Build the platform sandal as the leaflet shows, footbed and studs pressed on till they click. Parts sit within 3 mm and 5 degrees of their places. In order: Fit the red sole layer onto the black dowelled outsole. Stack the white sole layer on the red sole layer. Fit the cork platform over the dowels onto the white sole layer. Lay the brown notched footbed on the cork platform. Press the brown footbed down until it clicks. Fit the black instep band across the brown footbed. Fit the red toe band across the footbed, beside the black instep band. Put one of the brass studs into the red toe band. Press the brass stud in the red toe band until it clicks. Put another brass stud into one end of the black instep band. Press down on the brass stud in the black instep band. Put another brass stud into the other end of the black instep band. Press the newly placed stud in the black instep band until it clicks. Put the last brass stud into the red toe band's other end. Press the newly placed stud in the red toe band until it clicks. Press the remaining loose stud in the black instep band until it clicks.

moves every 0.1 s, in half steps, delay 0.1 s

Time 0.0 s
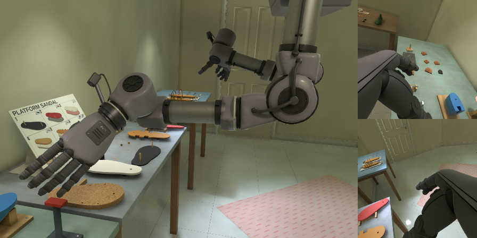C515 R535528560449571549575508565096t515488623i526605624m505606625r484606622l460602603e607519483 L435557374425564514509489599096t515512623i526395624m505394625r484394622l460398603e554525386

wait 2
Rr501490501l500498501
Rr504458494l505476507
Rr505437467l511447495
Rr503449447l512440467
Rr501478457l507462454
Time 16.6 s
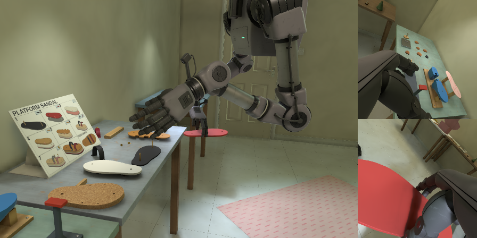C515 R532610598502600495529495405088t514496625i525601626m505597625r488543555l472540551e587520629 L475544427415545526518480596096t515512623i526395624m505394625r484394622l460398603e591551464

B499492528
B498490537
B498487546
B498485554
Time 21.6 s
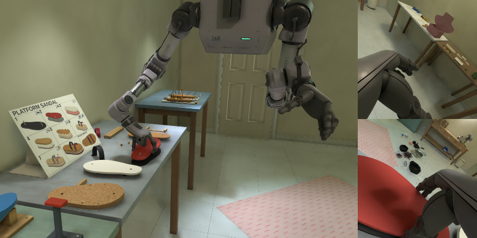C515 R460620555507600501597494477089t515495625i525601626m505596626r488543555l472540551e470531613 L580544420434545440426480565096t515512623i526395624m505394625r484394622l460398603e607551538

R500524500
R500526500
R502526501t502539500m500482498
R500524503
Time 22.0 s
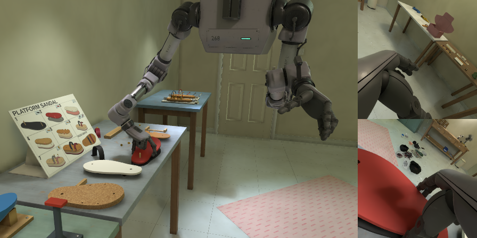C515 R460624554507600501597493477088t513496625i526602625m505596626r488543555l472540551e473534610 L580544420434545440427480565096t515512623i526395624m505394625r484394622l460398603e607551538

hold
hold
hold
R502510501
R500500500500498500500
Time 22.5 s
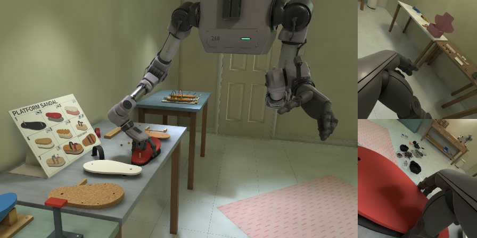C515 R460624554507600501597493477087t513498625i526603625m505597625r488543555l472540551e473535610 L579544420434545440427480565096t515512623i526395624m505394625r484394622l460398603e607551539

R500496500496498499500
R497494500491500498500
R499490502490502497500
R499488502488502495500
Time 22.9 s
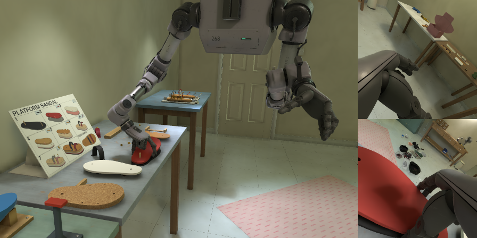C515 R460624554508600498597492478087t513498625i526603625m505597625r488543555l472540551e471534611 L580544420434545440427480565096t515512623i526395624m505394625r484394622l460398603e607552538

R499490502487500497500
R499494502488500498500
R500498503491500498500
R502498501493500499500
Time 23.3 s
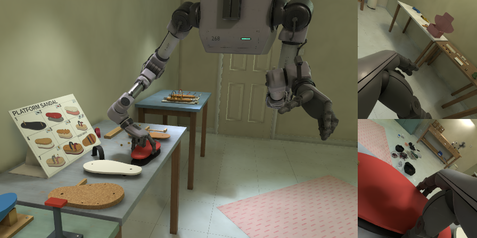C515 R460622554510599490597488478087t513497625i526602625m505597625r488543555l472540551e468530613 L580543420434545440427480565096t515512623i526395624m505394625r484394622l460398603e607551538

hold
hold
Ri499480503
hold
R499502502
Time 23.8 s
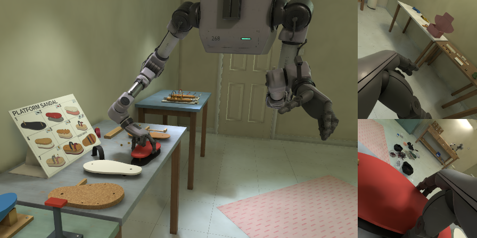C515 R460621554510599487597487478087t513497625i526602625m505597625r488543555l472540551e468528614 L580544420434545440427480565096t515512623i526395624m505394625r484394622l460398603e607551538

R500508500501500498500
R498514499505500497500
R498518499
R500518500503500500500
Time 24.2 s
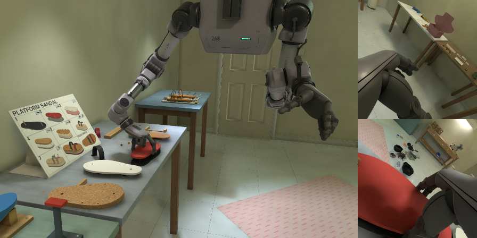C515 R460623554512599488597486478087t513497625i526602625m505597625r488543555l472540551e469530613 L580544420434545440426480565096t515512623i526395624m505394625r484394622l460398603e607551538

R502514501503500500500
R501512498
hold
hold
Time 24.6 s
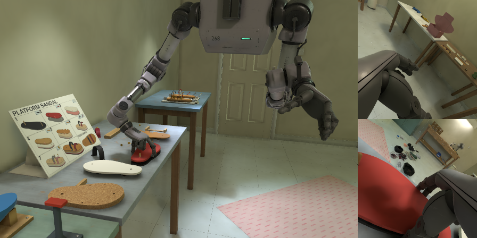C515 R460626554512599490597486478087t513497625i526602625m505597625r488543555l472540551e471533610 L580544420434545440427480565096t515512623i526395624m505394625r484394622l460398603e607551538

hold
Rt503528501i499486503m500486500
Rt501509501i500495501m500495500
Rt500499500i500501500m500501500
hold
Rm500501500
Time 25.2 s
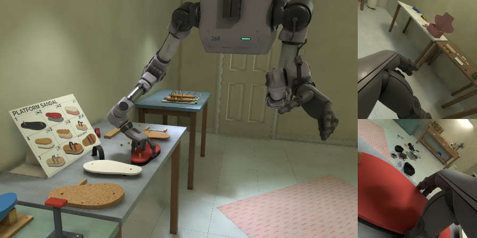C515 R460626554512599490597486478090t513495624i526603625m505598625r488543555l472540551e471534610 L580544420434545440427480565096t515512623i526395624m505394625r484394622l460398603e607551538

R500502500t500501500i500499500m500501500
Rt500499500i500502499m500503500
Rt501496499m500507500r500499503l500499502
Rt502494498m500506500r500497506l500499504
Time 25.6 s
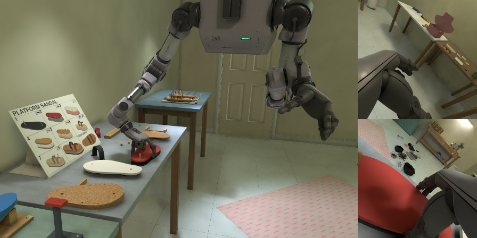C515 R460626554512599490597486478093t512494624i526605624m505600625r488543555l472540551e471534610 L580544420434545440427480565096t515512623i526395624m505394625r484394622l460398603e607551538

Rt503493498m500503500r500498507l500499504
Rt503494498i500499500r500498506l500499505
Rt503496499i500499501r500500505l500499504
Ri500499501r500500503l500499504
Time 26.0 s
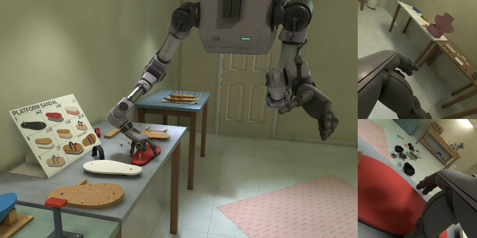C515 R460626554512599490597486478096t515488622i526606624m505606625r489540563l473539555e471534610 L580544420434545440427480565096t515512623i526395624m505394625r484394622l460398603e607551538

Rl500499502
Rt501501500
Rt500502500
Rt500503501
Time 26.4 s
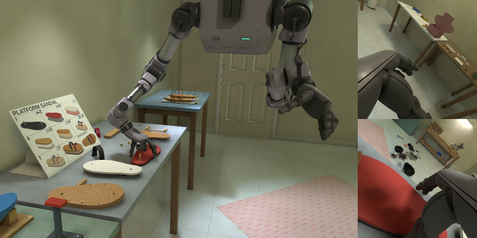C515 R460626554512599490597486478096t517486622i526604625m505606625r489540565l473538559e471534610 L580544420434545440427480565096t515512623i526395624m505394625r484394622l460398603e607551538

Rt500504501
Rt500505501
Rt499506501
hold
Rt499502500
hold
hold
Rt499502501
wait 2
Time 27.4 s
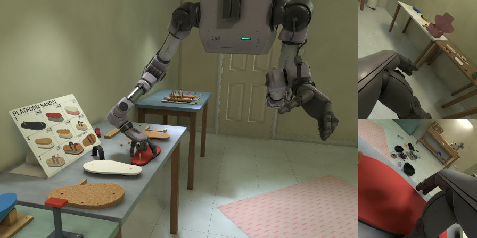C515 R460626554512599490597486478096t516491623i526604625m505606625r489540565l473538559e471534610 L580544420434545440427480565096t515512623i526395624m505394625r484394622l460398603e607551538

hold
hold
hold
hold
Rt500501500
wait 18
R500498500
R500482500
R500460500t499501501i500498500m500497500
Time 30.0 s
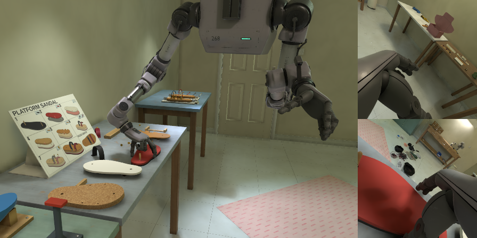C515 R460626554512599490597486478096t516492623i526604625m505606625r489540565l473538559e471534610 L580544420434545440427480565096t515512623i526395624m505394625r484394622l460398603e607551538

R497436500500504500500t500496500i500502500m500501501
R495426496500510500500m500501500
R495438488503520500500t500496499m500502500
R491456480504532498500
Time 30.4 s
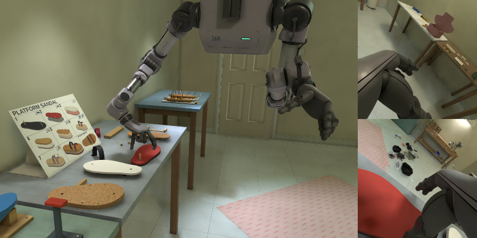C515 R460614554511599490596487475096t515489623i526604625m505606626r489540565l473538559e463522617 L580544420434545440427480565096t515512623i526395624m505394625r484394622l460398603e608551538

R490468474501538498500
R486474470501538498500
R484480469503538500500
R484484466503538500500
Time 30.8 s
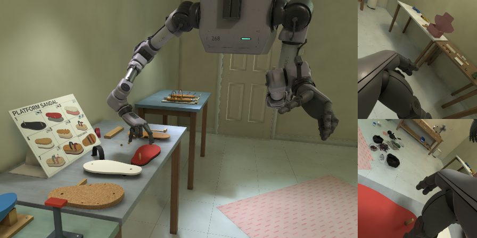C515 R458607549509599490588487454096t515488623i526606624m505606625r489540565l473538559e454511620 L580544420434545440427480565096t515512623i526395624m505394625r484394622l460398603e608551538

R484486466503538500500
R482488465503538500500
R484490463502538501500
R482494462502538501500
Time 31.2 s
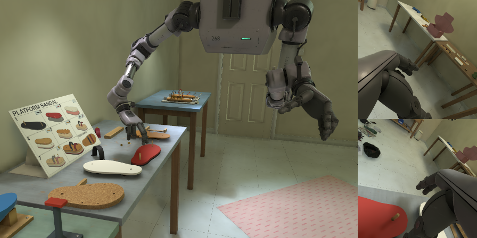C515 R454603541507599491569488429096t515488623i526606624m505606625r489540565l473538559e451506620 L580544420434545440427480565096t515512623i526395624m505394625r484394622l460398603e607551538

R482496462503538500500
R483496460503538500500
R482498462503538503500
R484500463503538503500
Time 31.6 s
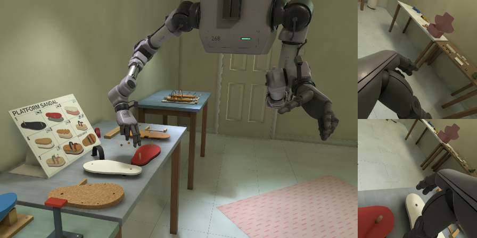C515 R450602533504600491547490412096t515488623i526606624m505606625r489540565l473538559e455510621 L580544420434545440427480565096t515512623i526395624m505394625r484394622l460398603e607551538

R485504462503538500500
R482506462503538500500
R482508462503538500500
R484508463504538501500
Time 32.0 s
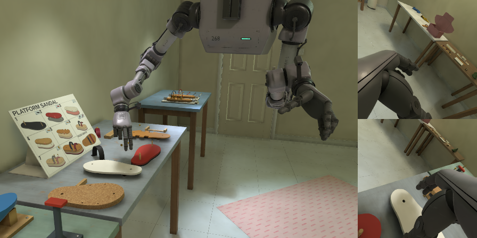C515 R446603525502600493521493403096t515488623i526606624m505606625r489540565l473538559e465521620 L580544420434545440426480565096t515512623i526395624m505394625r484394622l460398603e607551538

R484512463503538503500
R484516463503538503500
R484524469504538501500
R488530474503534500500
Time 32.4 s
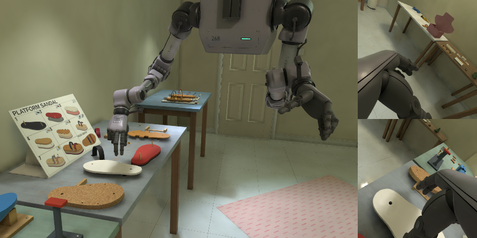C515 R442605519500600495497495400096t515488623i526606624m505606625r489540565l473538559e478535613 L580544420434545440426480565096t515512623i526395624m505394625r484394622l460398603e607551538

R494538482502522501500
R498538490
R498526499502502501500
hold
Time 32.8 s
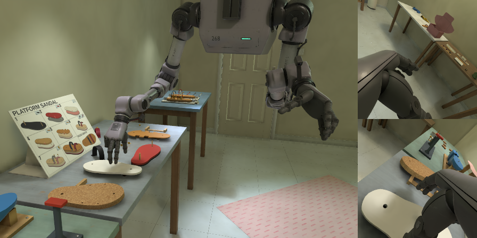C515 R440612514500600497477497403096t515488623i526606624m505606625r489540565l473538559e487543605 L580544420434545440426480565096t515512623i526395624m505394625r484394622l460398603e607551538

hold
hold
R500500500
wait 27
R500502500
R499516502
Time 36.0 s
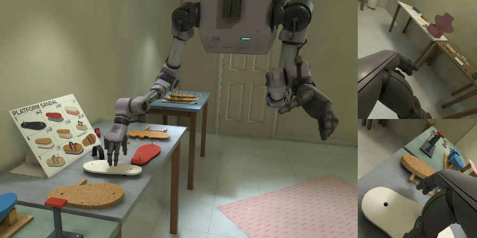C515 R440614514499600497477497403096t515488623i526606624m505606625r489540565l473538559e487544604 L580544420434545440427480565096t515512623i526395624m505394625r484394622l460398603e607551538

R497532500
R497540500
R498540499499500502500
R497536500
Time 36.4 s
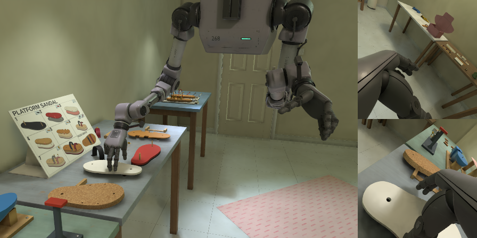C515 R439620514499600497477497403096t515488623i526606624m505606625r489540565l473538559e489545602 L580544420434545440426480565096t515512623i526395624m505394625r484394622l460398603e607551538

R500530500
R500516500
hold
hold
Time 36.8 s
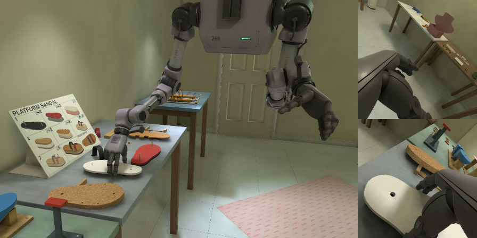C515 R439625514499600497477496403096t515488623i526606624m505606625r489540565l473538559e490547599 L580544420434545440426480565096t515512623i526395624m505394625r484394622l460398603e607551538

Rt500507501i499494501m500498500
Rt500510501i499491501m500495500
Rt500509501i499492501m500495500
Rt500502500i500498500m500499500
Rt500515503i499492502m500494501r500500499l500500499
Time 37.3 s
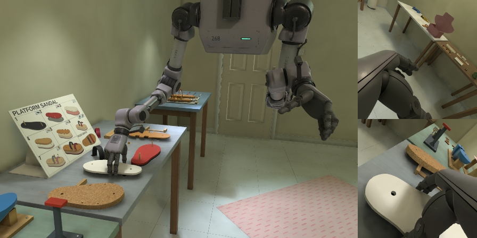C515 R439625514499600497477496403092t515494624i525599625m505603625r489540565l473538559e490547599 L580544420434545440427480565096t515512623i526395624m505394625r484394622l460398603e607551538

Rt501530502i499485502m500486501r500500497l500500498
R500498500t502542499i498479502m500480500l500500497
R500488500r500500497
R500476500m500480500r500500497l500500498
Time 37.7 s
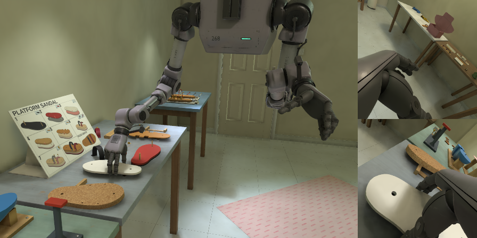C515 R439625514499600497477497403089t514497625i525599625m505603625r489540563l473538557e490547599 L580544420434545440427480565096t515512623i526395624m505394625r484394622l460398603e607551538

R500462500i498479502l500500498
R498456499r500500497l500500498
R500458500
R500468500t503538498r500501497l500501498
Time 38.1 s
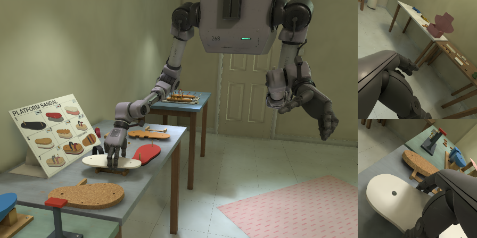C515 R439617514499600497477497403089t514497625i525599625m505603625r489540559l473538554e488545602 L580544420434545440427480565096t515512623i526395624m505394625r484394622l460398603e607551538

R500484500
hold
R500500500r500501499l500501498
hold
R500498500500502500500
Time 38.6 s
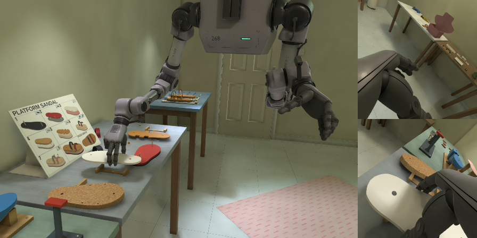C515 R439614514499600497477497403089t514497624i525599625m505603625r488542557l473539552e487544604 L580544420434545440427480565096t515512623i526395624m505394625r484394622l460398603e607551538

R503492503500508500500
R505482507500516500500
R507472514500524500500
R509464518500532500500
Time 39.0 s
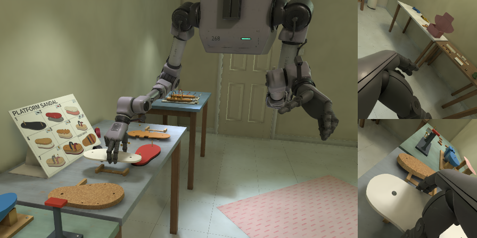C515 R440612515499600497471497404089t514497624i525599625m505603625r488542556l472539551e489543605 L580544420434545440427480565096t515512623i526395624m505394625r484394622l460398603e607551538

R512462523500536500500
R515464526500536500500
R516468531502536501500
R519472534502538501500
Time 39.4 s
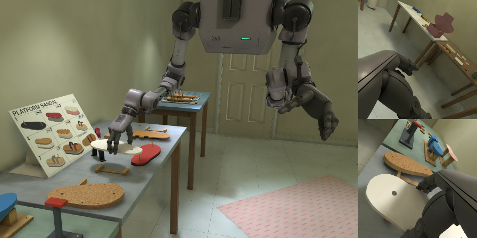C515 R443603520498600497446497416089t514497624i525599625m505603625r488542556l472539551e495541611 L580544420434545440427480565096t515512623i526395624m505394625r484394622l460398603e607551538

R519478536500538500500
R521482538500538500500
R521486541500536500500
R523490542500538500500t504538499i498478502r500501499l500501500
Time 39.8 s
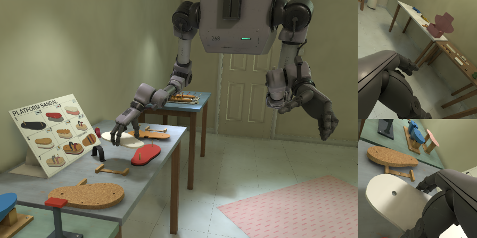C515 R446599527497600498427497431089t514497624i525599625m505603625r488542556l472539551e505540615 L580544420434545440427480565096t515512623i526395624m505394625r484394622l460398603e607551538

R523494542502536501500
R521498541503536500500
R523502542501538498500
R523506542500538500500
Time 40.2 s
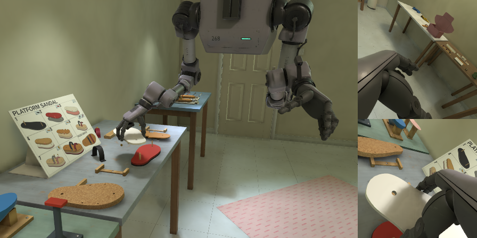C515 R451598536497600499412497453089t515497624i525599625m505603625r488543555l472540551e517538616 L580544420434545440427480565096t515512623i526395624m505394625r484394622l460398603e607551538

R523512542500536500500
R522516539502536501500
R521520538502538501500
R521524538500538500500
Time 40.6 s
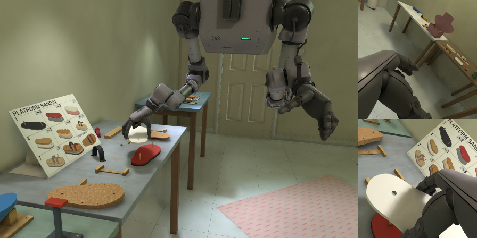C515 R456600546496600500402497483089t516497624i525599625m505603625r488543555l472540551e527536616 L580544420434545440427480565096t515512623i526395624m505394625r484394622l460398603e607551538

R516528534501536498500
R514534530501536498500
R513540521500536500500
R512544517502532501500
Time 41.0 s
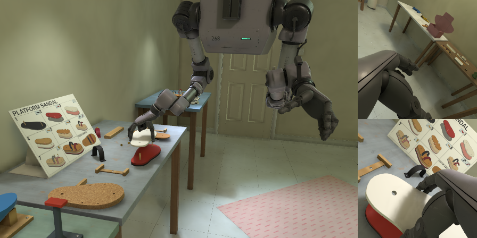C515 R460607552497600501401497510089t516497624i525599625m505603625r488543555l472540551e533536613 L580544420434545440426480565096t515512623i526395624m505394625r484394622l460398603e607551538

R505544512502520501500
R502542507500510500500
R500526503
R500508500501502498500
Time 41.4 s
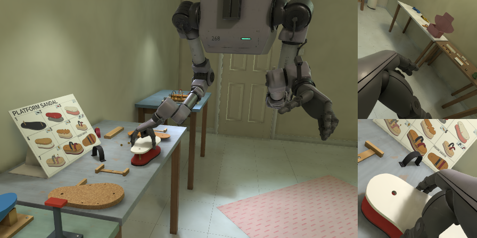C515 R461615555497600502403496523089t516497624i525599625m505603625r488543555l472540551e534538609 L580544420434545440426480565096t515512623i526395624m505394625r484394622l460398603e607551538

hold
R501500498500500500500
R500500500
hold
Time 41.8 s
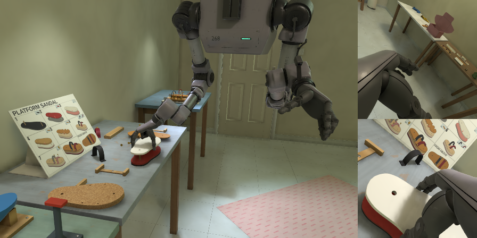C515 R461616554497600502403497524089t516497624i525599625m505603625r488543555l472540551e533539608 L580544420434545440427480565096t515512623i526395624m505394625r484394622l460398603e607551538

R500502503502498501500
R502504504
R502506504
R500504500500498500500t502538499
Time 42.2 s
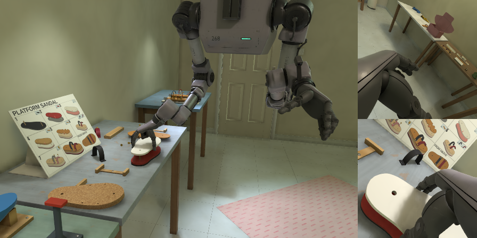C515 R461617555497600503403496523089t516497624i525599625m505603625r488543555l472540551e533539608 L580544420434545440427480565096t515512623i526395624m505394625r484394622l460398603e607551538

R498502499
hold
hold
R500500500500502500500
R500502500
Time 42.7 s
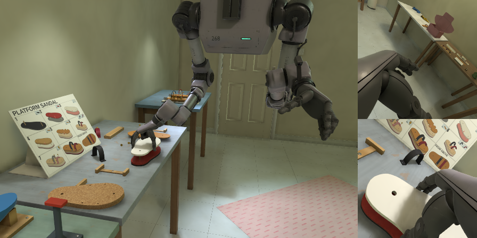C515 R461617555497600503403496522089t515497624i525599625m505603625r488543555l472540551e533539608 L580544420434545440427480565096t515512623i526395624m505394625r484394622l460398603e607551538

R498504499
R498508499
R500510500
R502512501
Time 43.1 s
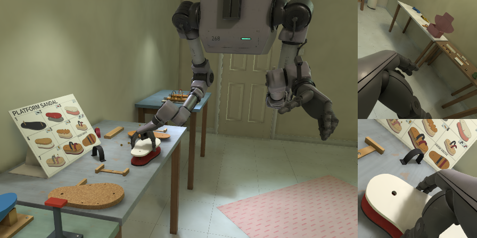C515 R461618555497600503403496523089t515497624i525599625m505603625r488543555l472540551e533539608 L580544420434545440427480565096t515512623i526395624m505394625r484394622l460398603e607551538

R500516500
R500522500
R500526500
R500526500
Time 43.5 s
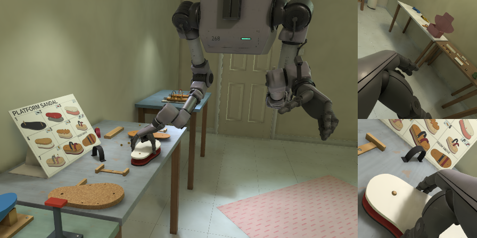C515 R461622555497600503403496523089t515497624i525599625m505603625r488543555l472540551e532540607 L580544420434545440427480565096t515512623i526395624m505394625r484394622l460398603e607551538

R500518500
R500510500
hold
hold
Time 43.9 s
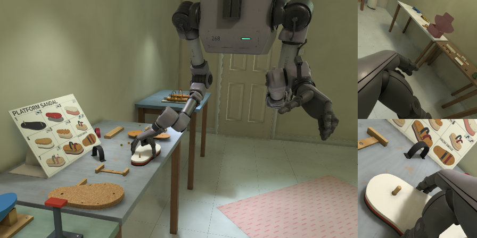C515 R461626555497600503403496523089t515497624i525598625m505603625r488543555l472540551e531541606 L580544420434545440427480565096t515512623i526395624m505394625r484394622l460398603e607551538

hold
R500502500t501519502i499489502m500490501
Rt501500500i500499500m500499500
Rt500499500i500501500m500501500
hold
R500500500t500501500i500501500m500501500
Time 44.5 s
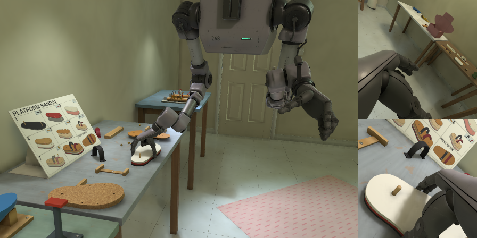C515 R461626555497600503403496523093t515494624i525600625m505604625r488543555l472540551e531541606 L580544420434545440427480565096t515512623i526395624m505394625r484394622l460398603e607551538

Rt500500501m500501500
Rt500498500i500503500m500502500
hold
Ri500501500
hold
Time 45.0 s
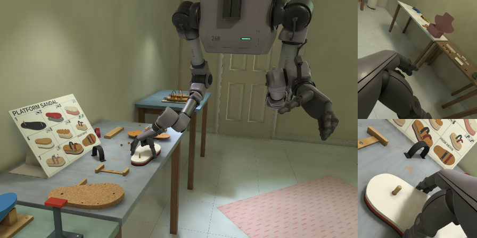C515 R461626555497600503403496523096t515491624i526604625m505606625r488543555l472540551e531541606 L580544420434545440427480565096t515512623i526395624m505394625r484394622l460398603e607551538

R500490500m500499500
R500472500m500498500
R498452496500498500500t500497499i500503499m500500501r500499502l500499502
R494436485503494500500m500501500r500499505l501498505
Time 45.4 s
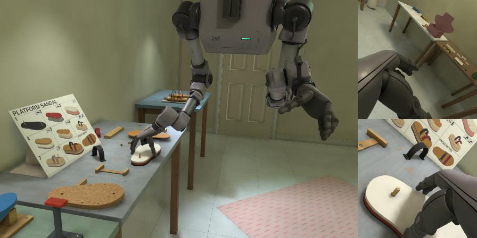C515 R461623555497600503403496523096t515491624i526603625m505605625r488543555l472540551e531540607 L580544420434545440427480565096t515512623i526395624m505394625r484394622l460398603e607551538

R485444467504484501500r500499505l501498506
R479466447507472504500r500499505l500499505
R474486434510466503500t500499500r500499505l500499503
R470492429510464503500r500499504l500500502
